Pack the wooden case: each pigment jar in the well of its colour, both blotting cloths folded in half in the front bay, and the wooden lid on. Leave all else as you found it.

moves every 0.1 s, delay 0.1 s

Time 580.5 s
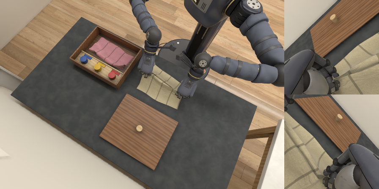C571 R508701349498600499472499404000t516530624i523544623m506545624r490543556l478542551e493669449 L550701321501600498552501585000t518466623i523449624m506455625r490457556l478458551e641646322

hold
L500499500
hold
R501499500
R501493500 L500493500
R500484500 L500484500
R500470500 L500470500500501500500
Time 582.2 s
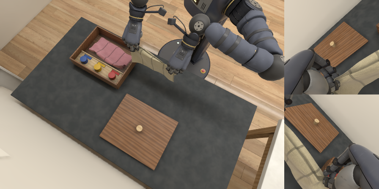C571 R490666368499600499469499405000t516530624i523544623m506545624r490543556l478542551e483652462 L532666340501600499557501582000t517466624i523449624m506454625r490457556l478458551e616629322

R462501537 L464500539500501500500e450489514
R462500538 L464500539e450491518
R463500538 L463500539500501501500e452493521
R463500537 L463500539501502501500e454494524
R462499537 L464500538e457495526
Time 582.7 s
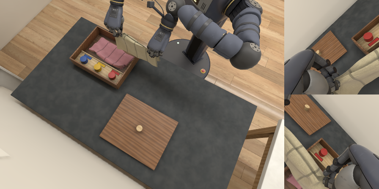C571 R469666389500600500469500405000t516530624i523544623m506545624r490543556l478542551e477655482 L511666362501600498558501581000t518466624i524450624m506454625r490457556l478458551e588623331

R462499537 L464500538e458495530
R463501537 L464500539500501500500
R464500536 L465500537
R466500534 L467500534500502501500
R474500526 L474499527
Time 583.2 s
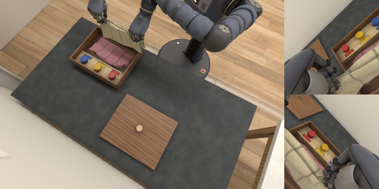C571 R449666409500600500469500405000t516530624i523544623m506545624r490543556l478542551e476656498 L491666383501600499560500580000t518466624i524450624m506454625r490457556l478458551e565621348

R483500517 L483499519
R491499509 L491500509
R497499503
hold
hold
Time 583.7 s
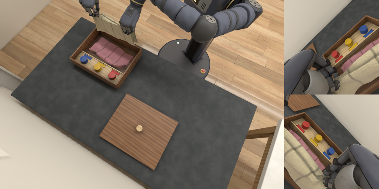C571 R440666418500600500469500405000t516530624i523544623m506545624r490543556l478542551e477656503 L482666392500600499561500579000t518466624i524450624m506454625r490457556l478458551e557622357

hold
hold
hold
hold
hold
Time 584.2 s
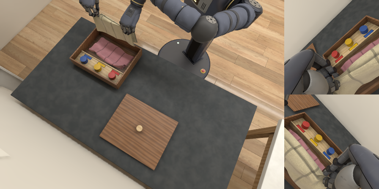C571 R440666418500600500469500405000t516530624i523544623m506545624r490543556l478542551e476656503 L482666392500600499561501579000t518466624i524450624m506454625r490457556l478458551e557622357

hold
R498505496 L498505496
R495511491 L495511492
R494516489e500503494 L494516489e500506497
R494519490 L494518490
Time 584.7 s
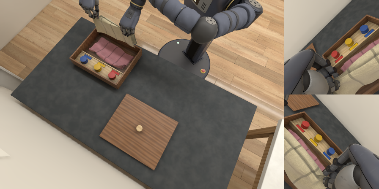C571 R439668416500600500469500405000t516530624i523544623m506545624r490543556l478542551e476657501 L481668390500600499561501579000t518466624i524450624m506454625r490457556l478458551e557624356

R497520494 L497520494
R500521499 L500521500
R503522504 L503522505
R505522508 L504523508
R505522509 L505522509
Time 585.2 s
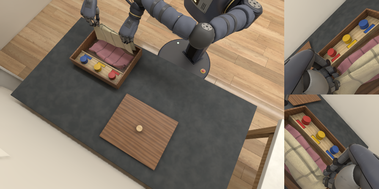C571 R438679414500600500469500405000t516530624i523544623m506545624r490543556l478542551e477662502 L480680388500600499561500579000t518466624i524450624m506454625r490457556l478458551e556629354

R504521507 L504521507e497508501
R499520500 L500520499e499507499
R495521491 L496521491e500510497
R491523482 L490523482
R487524476 L486524476
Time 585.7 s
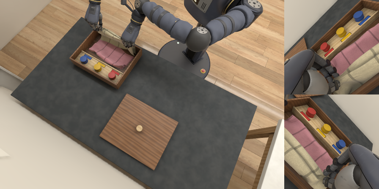C571 R438691415500600500469500405000t516530624i523544623m506545624r490543556l478542551e479667505 L481692389500600499561501579000t518466624i524450624m506454625r490457556l478458551e555634354

R484525473 L485525473
R484525473 L484525473
R485522474 L484522474
R486519476 L486519476
R489513483 L490513482e500506500
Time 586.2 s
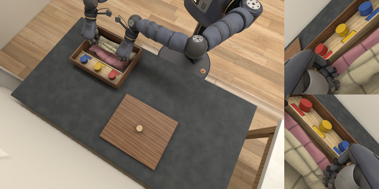C571 R430705401500600500469500405000t516530624i523544623m506545624r490543556l478542551e479670488 L472705375501600499561500579000t518466624i524450624m506454625r490457556l478458551e555643352

R494508490 L494508489
R498503495 L498503496
R499500499
hold
hold
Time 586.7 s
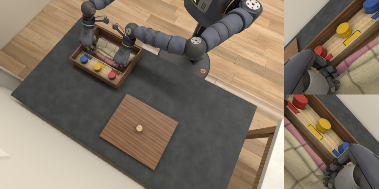C571 R426709396500600500469500405000t516530624i523544623m506545624r490543556l478542551e480670481 L469709370500600499561500579000t518466624i524450624m506454625r490457556l478458551e555646352

R500499500t500509498m500498499 L500499500
R500498500t500504499i501506502m501506501r500499502l500499501 L500498500t498501499i500494501m500494500r500501502l500501501
Rt499495500i502520503m501521502r500499504l501498505 L500497500t498514501i501479502m501479501r500501503l500501503
R501497500t499488500i502529502m500529501r500497507l500499506 L500496500t498524501i501471501m500462502r500502508l501503506
R501494500t499486500r500498508l501498507 L500490500500501500500t499522501i500479500m500471500r500501505l501502507
R500490500t500491500i499516499m499513500r500499505 L500481499500502500500i499485499m499482499
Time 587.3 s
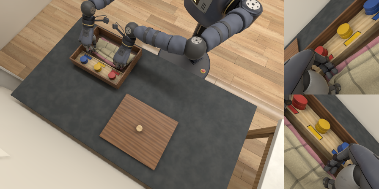C571 R426708396500600500469500405020t515526624i525560626m507563626r490541560l478540555e480670481 L469708370500600499561500579030t516477624i524431626m507434626r490459560l478460554e555645352

R500488500r500500502 L502469496500502500500r500500502
R500486500m500502500r500500501 L504461490499503501500r500500502e509479491
R500482500r500500501 L508466476499504501500r500500502e517480483
R501478500 L511477461500505500500r500500502e524489476
R501475499 L514492453500505500500e528497473
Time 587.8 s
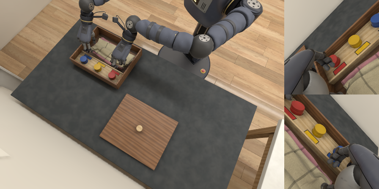C571 R426701396500600500469500405044t515517624i524576625m506576626r490540566l479539559e479667480 L471692364499600498565502576059t515490624i523417625m506416625r490459565l479461559e560637347

R500474500 L515501449500505501500e528501474
R500473500 L515505449500504501500
R500473500 L515505450499504501500
R500472500e498482497 L515506450499505500500
R500472500 L515506449500505500500
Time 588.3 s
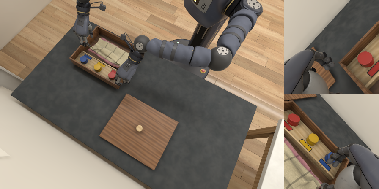C571 R426687396500600500469500405044t515517624i524576625m506576625r490540566l479539559e478660479 L478692337498600498572503570059t515491624i523417625m506416625r490460566l479461559e576638334

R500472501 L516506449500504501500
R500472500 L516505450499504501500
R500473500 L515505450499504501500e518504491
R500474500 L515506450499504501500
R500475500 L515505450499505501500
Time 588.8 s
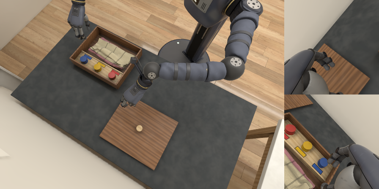C571 R426671396500600500469500405044t515517624i524576625m506576625r490540566l479539559e478651477 L487695309497600497578504563059t515491624i523417625m506416625r490460566l479461559e588642326

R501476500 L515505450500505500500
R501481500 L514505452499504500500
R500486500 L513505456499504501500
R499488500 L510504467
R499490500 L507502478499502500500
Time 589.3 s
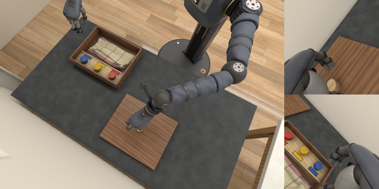C571 R427660396500600500469500405044t515517624i524576625m506576625r490540566l479539559e479644474 L494698282496600497583505556059t515491624i523417625m506416625r490460566l479461559e592647325

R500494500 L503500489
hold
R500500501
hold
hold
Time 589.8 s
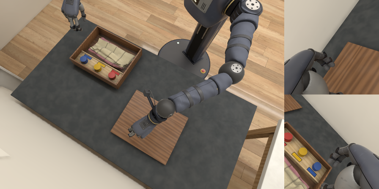C571 R426657395500600500469500405044t515517624i524576625m506576625r490540566l479539559e479641473 L496698276496600496584506555059t515491624i523417625m506416625r490460566l479461559e591649325

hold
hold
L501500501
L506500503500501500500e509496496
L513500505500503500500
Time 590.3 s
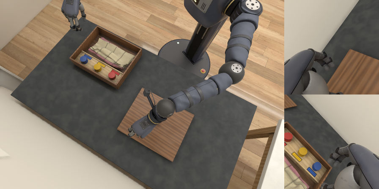C571 R426657396500600500469500405044t515517624i524576625m506576625r490540566l479539559e479642473 L496698276496600496584506555059t515491624i523417625m506416625r490460566l479461559e591649325

L523499509500505500500
L530500513500507500500
R501499500 L533500514501508500500
L533500514501508500500
L525500511501507500500
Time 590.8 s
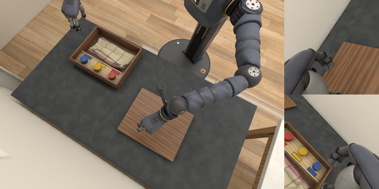C571 R426657395500600500469500405044t515517624i524576625m506576625r490540566l479539559e479641473 L509698281495600496589506546059t515490624i523417625m506416625r490460566l479461559e608648320

L516500507500504500500
L508500504500502500500
hold
hold
hold
